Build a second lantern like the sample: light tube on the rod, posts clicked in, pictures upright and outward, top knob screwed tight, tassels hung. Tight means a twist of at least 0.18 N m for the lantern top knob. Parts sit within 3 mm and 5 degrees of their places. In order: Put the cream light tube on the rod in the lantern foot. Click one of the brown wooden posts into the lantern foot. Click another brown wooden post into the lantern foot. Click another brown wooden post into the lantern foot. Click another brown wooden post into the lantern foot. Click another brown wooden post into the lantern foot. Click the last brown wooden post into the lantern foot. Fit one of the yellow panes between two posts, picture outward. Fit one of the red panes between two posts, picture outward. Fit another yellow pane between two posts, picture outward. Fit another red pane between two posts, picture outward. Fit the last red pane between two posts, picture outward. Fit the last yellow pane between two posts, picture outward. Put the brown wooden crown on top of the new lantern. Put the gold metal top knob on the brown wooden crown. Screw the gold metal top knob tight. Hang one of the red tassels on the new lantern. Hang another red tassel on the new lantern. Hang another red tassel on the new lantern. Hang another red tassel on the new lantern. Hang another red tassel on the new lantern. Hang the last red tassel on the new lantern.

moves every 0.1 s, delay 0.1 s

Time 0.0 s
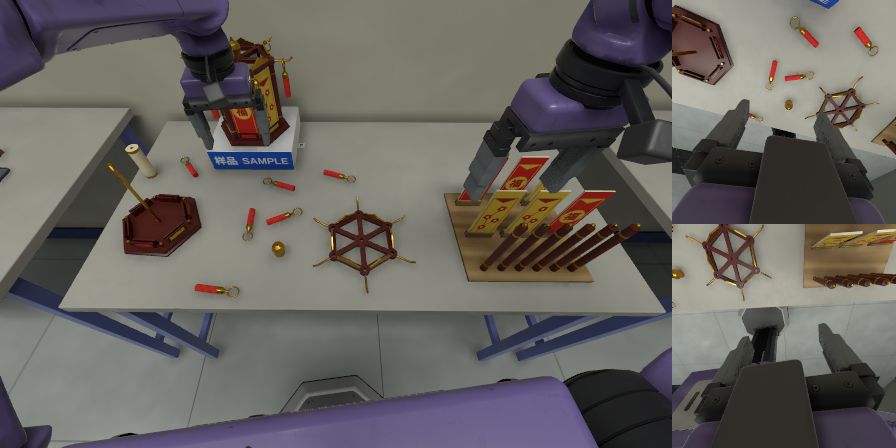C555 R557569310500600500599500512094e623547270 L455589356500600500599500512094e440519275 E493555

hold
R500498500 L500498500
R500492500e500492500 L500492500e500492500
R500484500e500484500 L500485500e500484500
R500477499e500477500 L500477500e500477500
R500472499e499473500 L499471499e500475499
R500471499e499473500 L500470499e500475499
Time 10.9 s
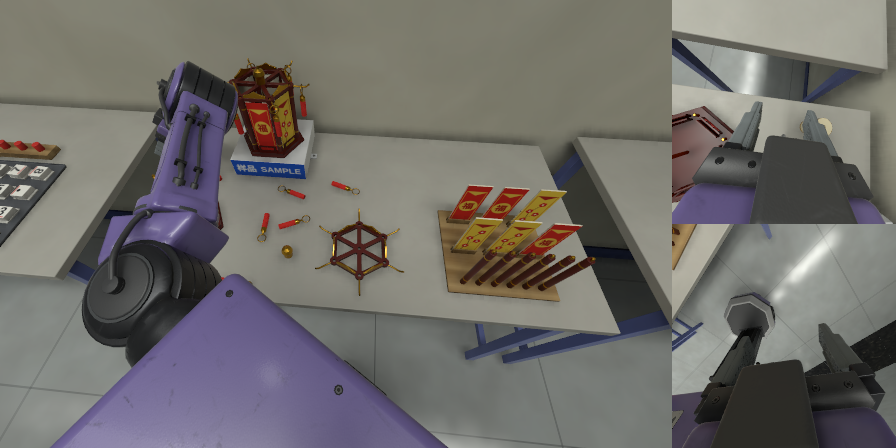C557 R627594224500600500580500440094e609579152 L372647411436577508512500599060e449567345 E537557

hold
hold
L500489499
L500477499
L500460500
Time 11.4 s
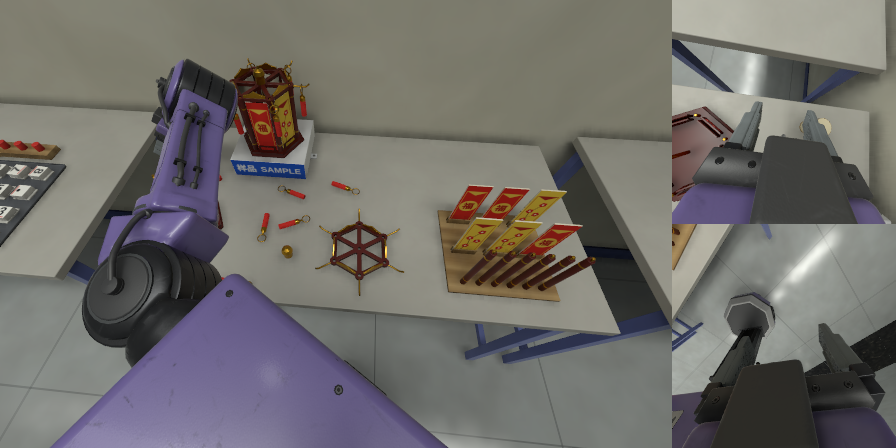C557 R627594224500600500580500440094e609579152 L372645411436577508512500599060e450566345 E537557

L500448500
L500439500
L500435499
L500433500
L499434500
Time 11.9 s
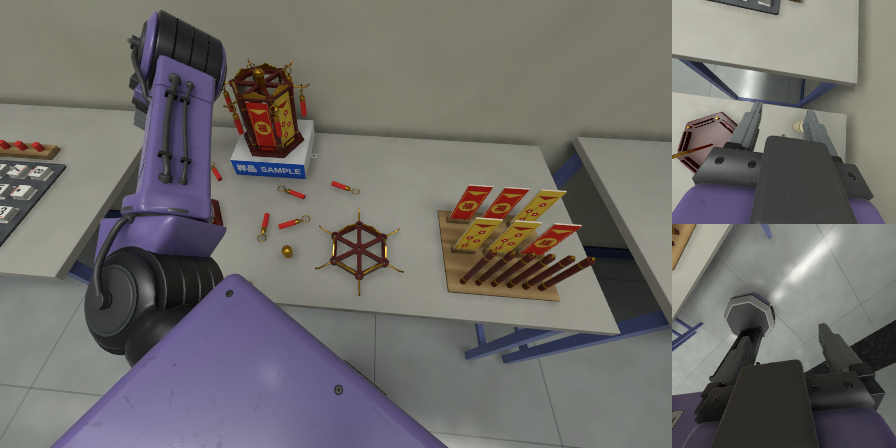C557 R627594224500600500580500440094e609579152 L372616411437577509513499599060e451547340 E537557

L499437500
L499443500
L500455500
L500468500
L499483500
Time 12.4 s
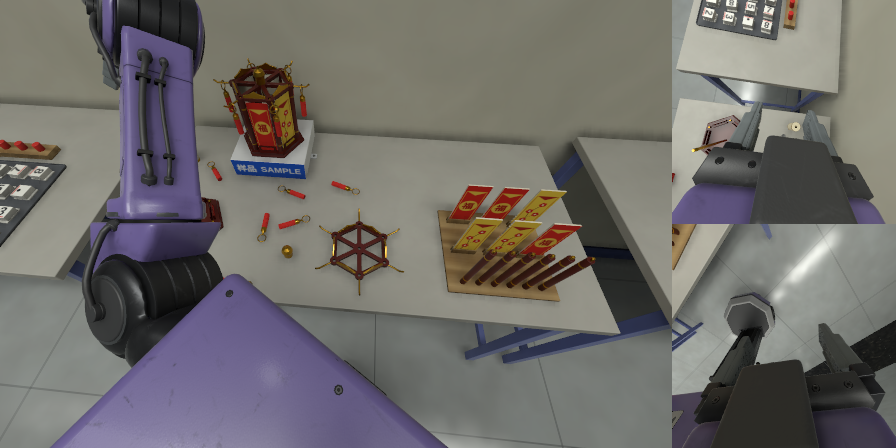C557 R627594224500600500580500440094e609579153 L372593411436577508512499599060e450538336 E537557

hold
L500500500
hold
hold
hold
L503500496499500498500
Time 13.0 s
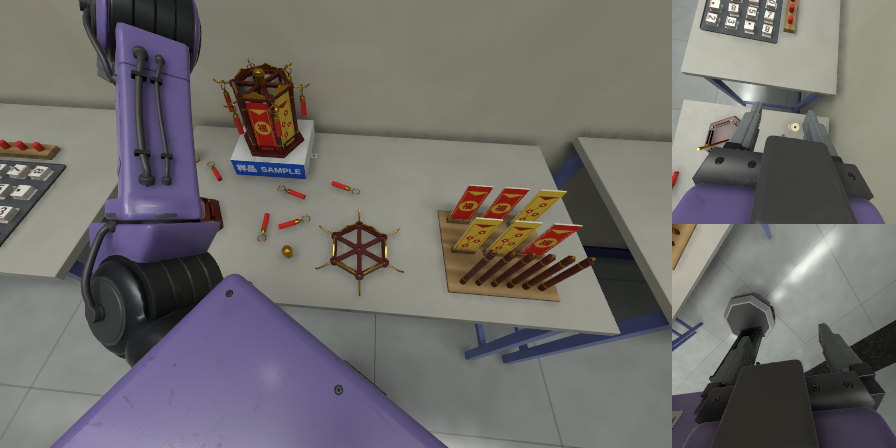C557 R627594224500600500580500440094e609579152 L372590411436577508512500599060e450537335 E537557

L510502485497499493500
L521503470495498485500e506479486
L534502455494497477500e509469478
L544500445494497471500e509463470
L551497440495499467500e507460464
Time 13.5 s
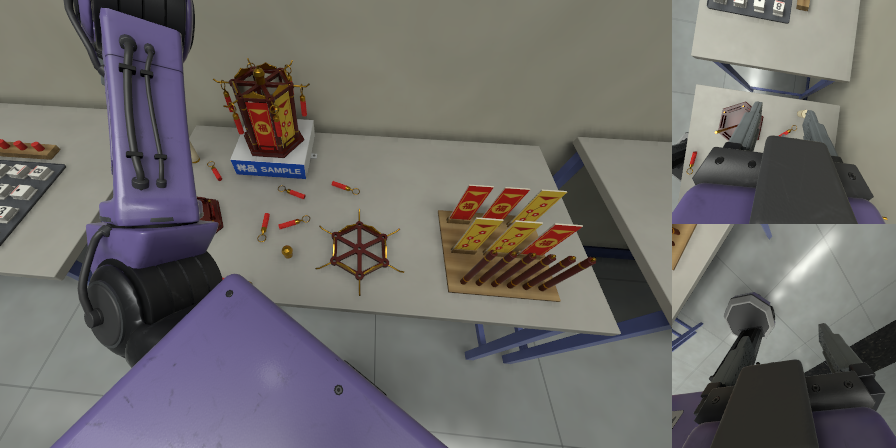C557 R627594224500600500580500440094e609579152 L379591402450586503511503599060e452530330 E537557

L552496442497500467500e505463462
L548495451499501470500e503470464
L537495464500501477500e501479472
L522496479500501485500e499489483
L510499491
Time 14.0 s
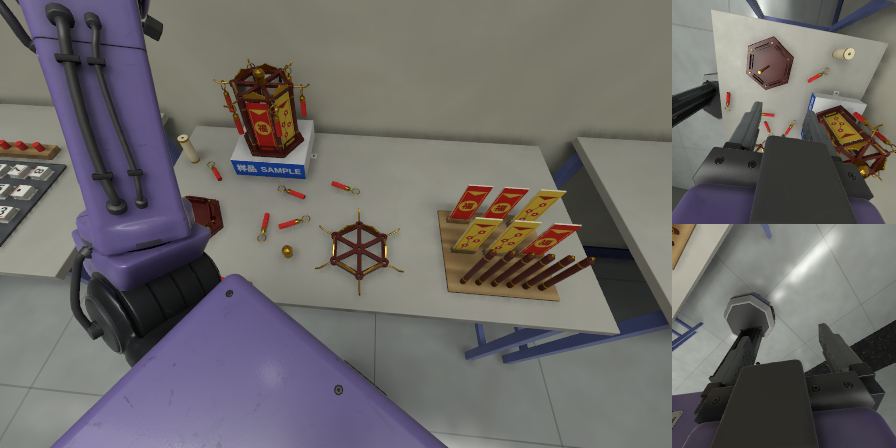C557 R627594224500600500580500440094e609579153 L401590378494600500512501599060e455514315 E537557

hold
hold
hold
hold
L495509507501503503500
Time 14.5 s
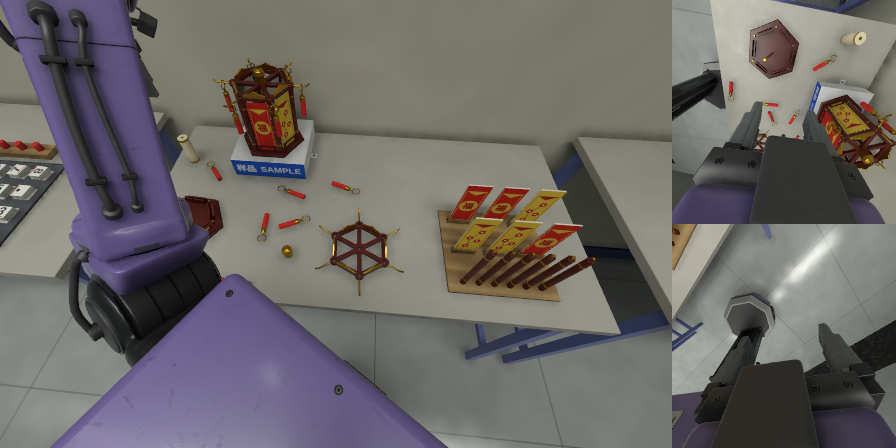C557 R627594224500600500580500440094e609579152 L403589376500600500513500599060e455513312 E537557

L490520517501507507500
L484535530502512511500
L479545539504515515500
L476552545505517517500
L475553548507518518500
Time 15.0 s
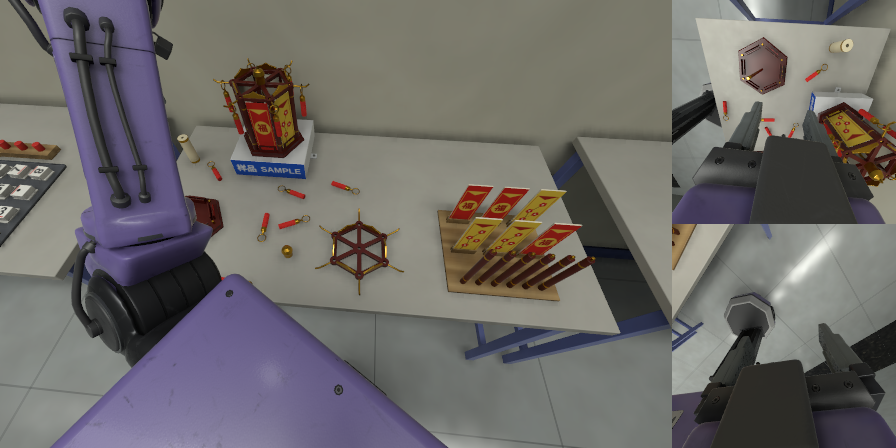C557 R627594224500600500580500440094e609579152 L398600385488599503525500597060e454519321 E537557

L475554549508519518500
L475553549510519518500
L475554550511519517500
L476553550511519516500
L478551548512519515500
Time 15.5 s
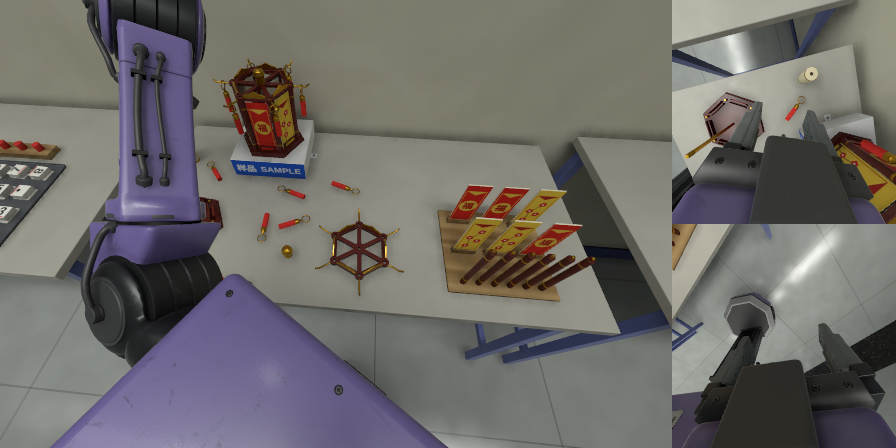C557 R627594224500600500580500440094e609579152 L386625408465591522552500585060e451538336 E537557

L480547545512517514500
L484537536511514511500
L488526526508510508500
L494514515505506504500
hold
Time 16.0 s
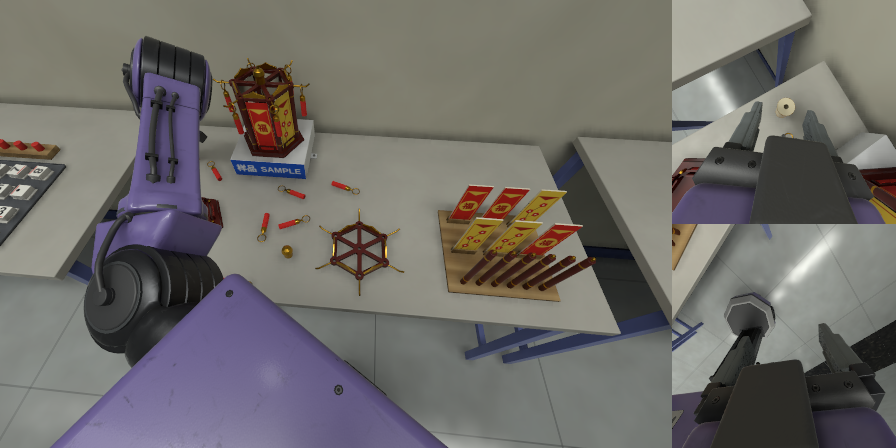C557 R627594224500600500580500440094e609579152 L378646426456578544572500570060e444559343 E537557

hold
L500499500
hold
L499501500
L498508502
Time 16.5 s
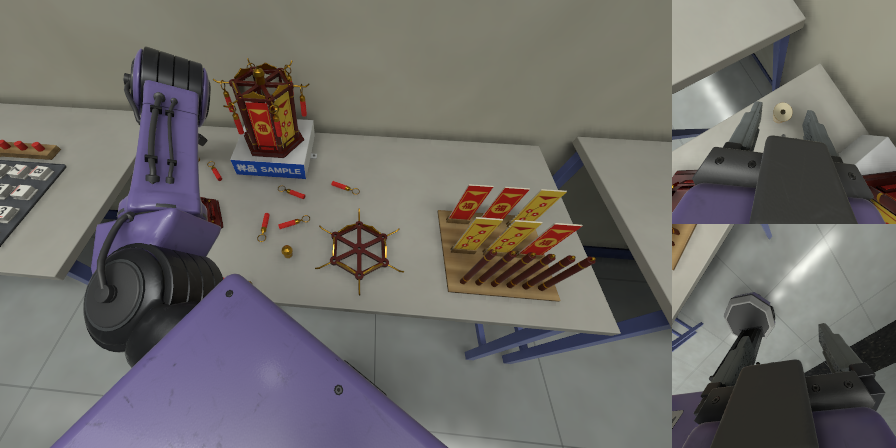C557 R627594224500600500580500440094e609579152 L377647428456577547573500568060e442561343 E537557

L497516504
L496524505
L496527506
L495525505
L496520505
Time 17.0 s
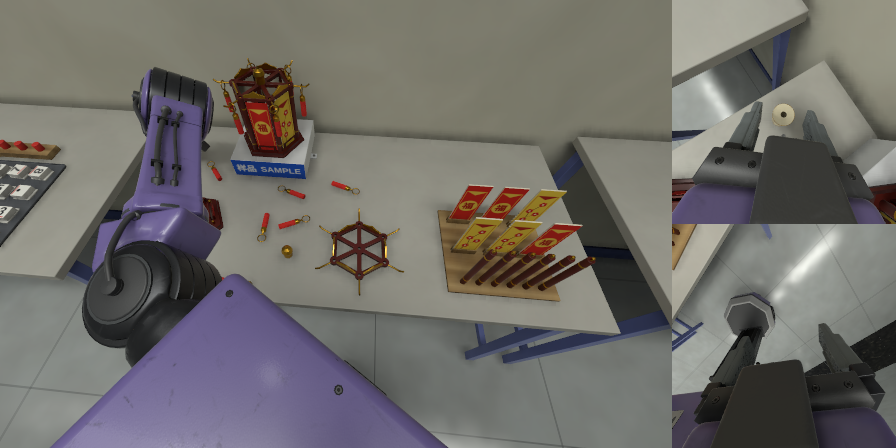C557 R627594224500600500580500440094e609579152 L376655430456577547573500568060e440570344 E537557

L497512502
L499505501501501500466
hold
L500499500
hold
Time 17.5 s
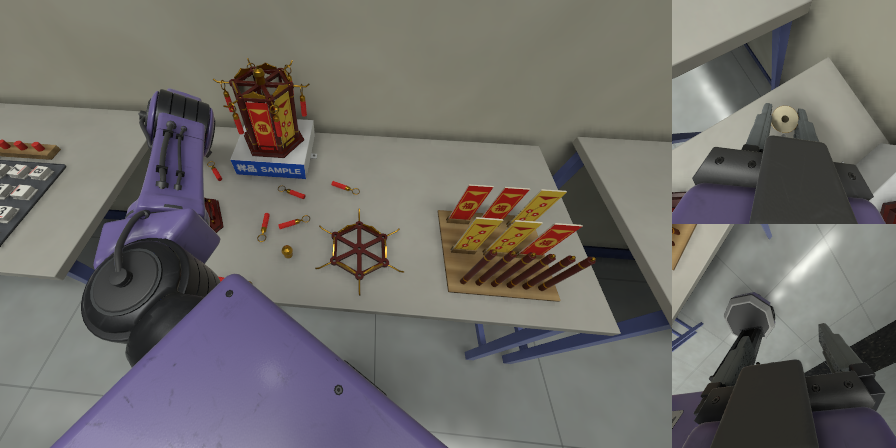C557 R627594224500600500580500440094e609579152 L375660431457576548573499568030e438576344 E537557

L500498500
L500491498500499500500
L501482495499497500500
L503475486499491500500
L505470477500485500500
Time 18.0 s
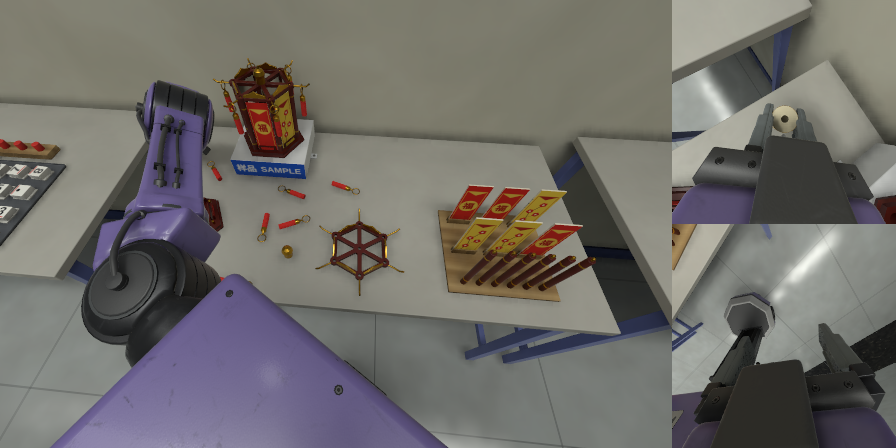C557 R627594224500600500580500440094e609579152 L375656430456577546572500570030e439573344 E537557

L506463465500477501500
L506455455500471501500
L507449448500468501500
L509447445500466500500
L510448443499465500500
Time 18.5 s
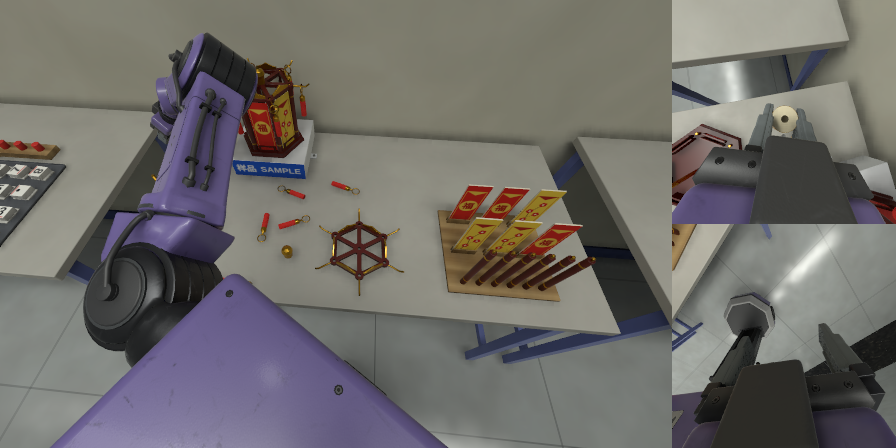C557 R627594224500600500580500440094e609579152 L378637411441576526539499592030e459558343 E537557

L511450443499465500500e542486487
L511452442499465500500
L513453441499465500500
L514454440499465500500
L515456441499466500500
